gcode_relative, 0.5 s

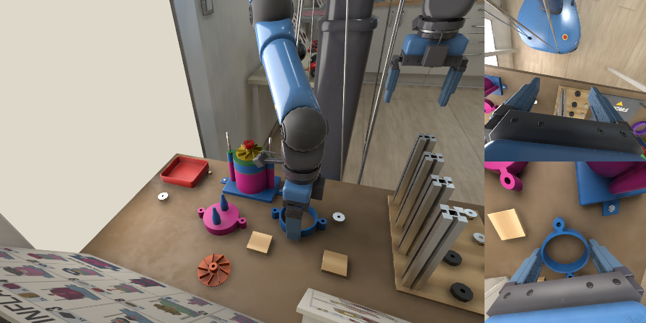R 452 -29 18, 0 1 -100, -100 0 0, 89. L 213 171 213, 0 0 -100, 0 100 0, 94. Base. Camera 830 22 462, -73 -33 -60, -36 93 -8

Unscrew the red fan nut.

T1 G91 G1 X0.7 Y0.5 Z7.2 A-0.1 B0.1 C0.0 S94.0
